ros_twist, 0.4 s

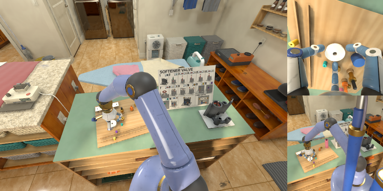R 483 286 28, 0 -1 -100, 99 -11 0, 61, tips 0 -38 140, 34 20 140, -33 19 140. Base. Camera 20 141 750, 69 -9 -72, -13 -99 0

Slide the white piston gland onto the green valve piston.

twist: {linear: {x: 0.001, y: -0.001, z: -0.015}, angular: {x: 0.00, y: 0.00, z: 0.00}}
gripper: {position: 0.060}
thumb: {thumb_x: 0.000, thumb_y: 0.000, thumb_z: 0.000}
index: {index_x: -0.005, index_y: -0.003, index_z: -0.004}
middle: {middle_x: 0.002, middle_y: -0.001, middle_z: -0.004}
cmd_vel: {linear: {x: 0.000, y: 0.000}, angular: {z: 0.000}}
